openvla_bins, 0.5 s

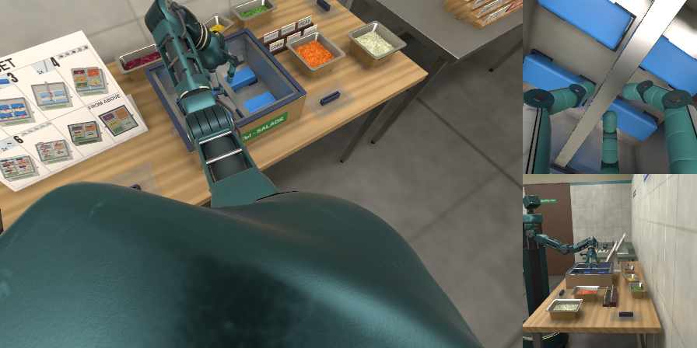R -127 -285 705, 9 35 93, -84 53 -12, 36, tips 0 -29 152, 22 13 150, -21 12 150. Base. Camera 645, 0 -41 -91

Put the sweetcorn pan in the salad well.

127 123 118 128 128 127 82 128 128 128 129 129 128 127 129 128 128 128 128
